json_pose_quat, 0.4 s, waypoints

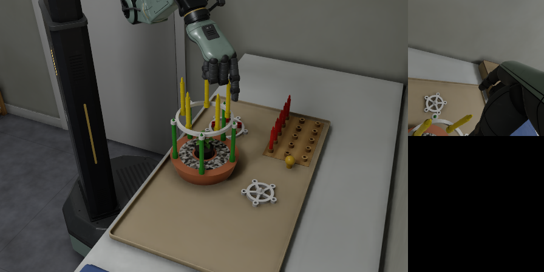R 167 -618 328, 1 -3 -100, 12 -99 3, 81, tips 19 -12 148, 19 124 148, 8 52 89, -13 48 79. Base. Camera -276 -1494 907, 33 72 -60, 91 -41 0
{"arm": {"position": [0.167, -0.618, 0.328], "rotation": [0.017, 0.998, 0.062, 0.006], "gripper": 0.081, "thumb": [0.019, -0.012, 0.148], "index": [0.019, 0.124, 0.148], "middle": [0.008, 0.052, 0.089], "ring": [-0.013, 0.048, 0.079]}, "base": [0.000, 0.000, 0.000]}

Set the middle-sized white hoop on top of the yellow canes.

{"arm": {"position": [0.247, -0.580, 0.342], "rotation": [0.018, 0.999, 0.045, 0.006], "gripper": 0.054, "thumb": [0.019, 0.006, 0.149], "index": [0.019, 0.103, 0.150]}, "base": [0.000, 0.000, -0.001]}
